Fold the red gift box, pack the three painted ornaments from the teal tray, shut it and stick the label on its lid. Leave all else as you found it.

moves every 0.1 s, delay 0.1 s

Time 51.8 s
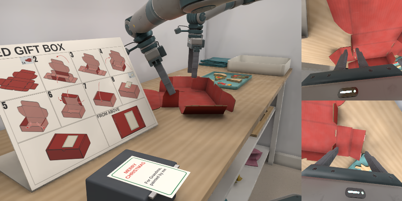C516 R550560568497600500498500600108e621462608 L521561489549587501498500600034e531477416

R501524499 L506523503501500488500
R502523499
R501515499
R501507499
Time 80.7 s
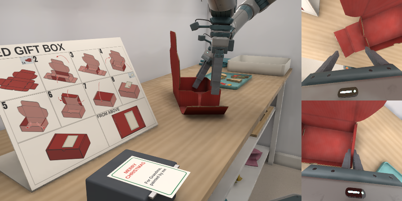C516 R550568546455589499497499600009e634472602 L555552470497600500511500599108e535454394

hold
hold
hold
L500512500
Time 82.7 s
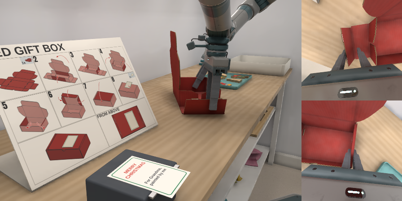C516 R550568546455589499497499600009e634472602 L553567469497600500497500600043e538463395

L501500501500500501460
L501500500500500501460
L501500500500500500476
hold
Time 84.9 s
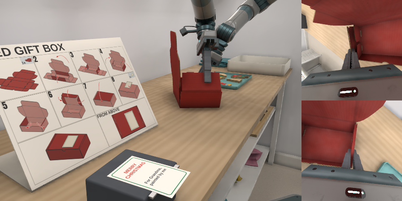C516 R550568546454589498496500600009e634472602 L552550487499589455496545589004e538456440

L501504467536500501500
L502497470535500501503e503497386
L502482474529500501500e508490403
L503471477519500501494e508483427
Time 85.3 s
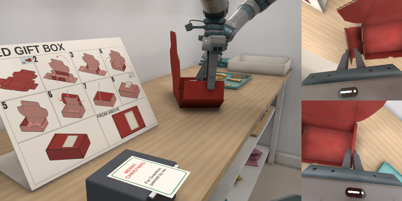C516 R550568546454589499497499600009e634472602 L552552474496600500497500600022e535455393

L503470473503500502500
L504478468490500503500
L503488475488500502500
L502494487
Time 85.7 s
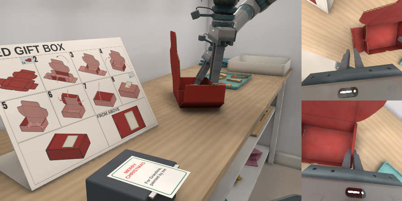C516 R550569546454589499497499600009e634472602 L553542464493600504497495600016e535449384

L501498495
hold
hold
hold
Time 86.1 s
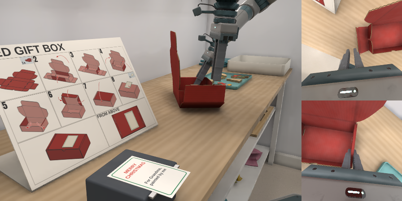C516 R550569546455589499497499600009e634472602 L554542462493600500497499600016e535449384

hold
hold
L501515506505500501500
L502531511510499501484
L502544511512499501500e512528487
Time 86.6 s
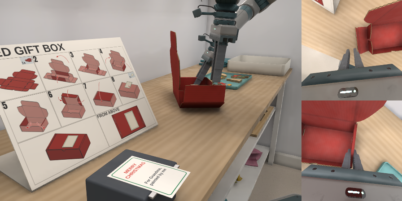C516 R550569546455589499497499600009e634472602 L554544463493600503497497600016e536449384

L501544508511500501500
L501531504
L501515504504500501500
L500502512504499503500
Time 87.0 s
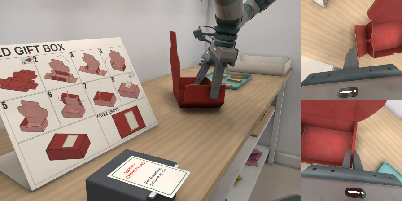C516 R550569546455589499497499600009e634472602 L554558466492599514497486599000e540459381

L500496522506499506500
L499493527514498511500
L499492528521496515526
L500494528523495516500
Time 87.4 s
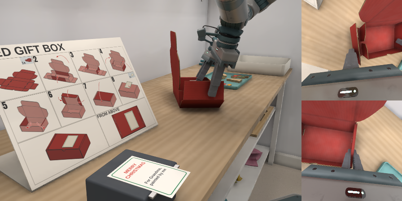C516 R550569546455589499496499600009e634472602 L553557474480594528496471596000e543465379

L500497529519494516540e521536495
L500500531510494515519e512533518
L500501532501495513500
L500502531492496510500
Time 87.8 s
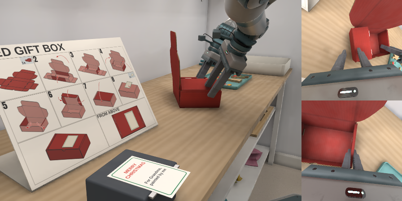C516 R550569546455589499496499600009e634472602 L553556484462583540497456590045e548477382

L500505528486497507503
L500509523479498504500
L500515515474499501500e493502574
L501520505472500500500e496500568
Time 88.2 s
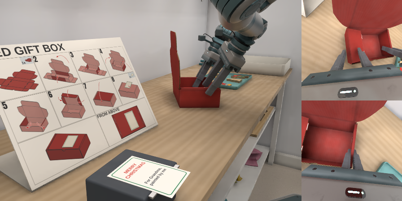C516 R550569546455589499497499600009e634472602 L553559493455587520496476597048e546481405

L501523497474500499482
L501518494482500499500
hold
hold
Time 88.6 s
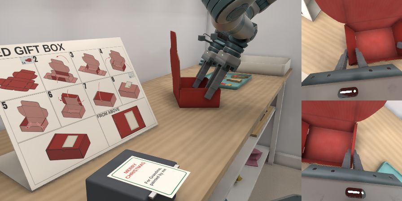C516 R550569546455589499497499600009e634472602 L553565492456590499496499600031e547482419

L501501497499500500469
L501503494
L501506494
L500507495
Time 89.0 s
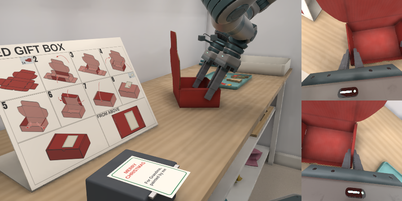C516 R550569546455589499497499600009e634472602 L553565491456590499497500600015e547482419

hold
hold
hold
hold
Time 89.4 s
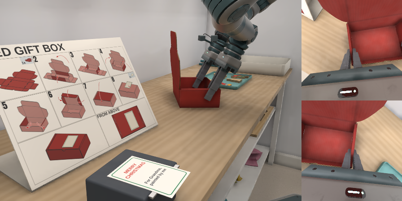C516 R550569546455589499497499600009e634472602 L553566490456590499497500600009e547482418

hold
hold
hold
hold
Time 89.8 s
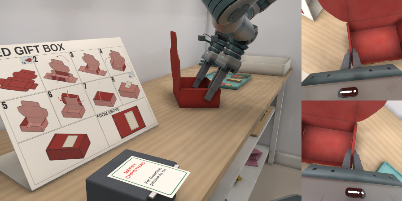C516 R550569546455589499497499600009e634472602 L553566490456590498497500600008e547482418

hold
hold
hold
hold
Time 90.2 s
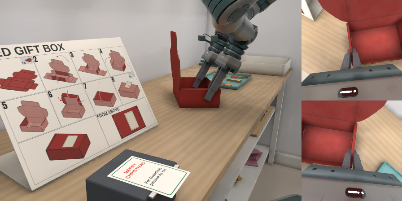C516 R550569546455589499497499600009e634472602 L553566490456590498497500600008e547482418

hold
R500502499500500500525
R501498499
R506483499e501490506
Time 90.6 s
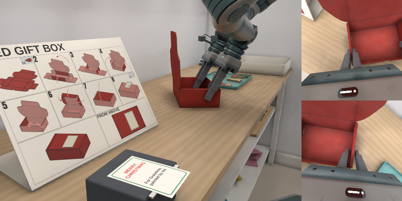C516 R550569546455589499496499600034e634472602 L553566490456590498497500600008e547482418

R514467500e507482514
R519455500e509477518
R517453497499500499493e507475517
R505458484493498495500e494472510
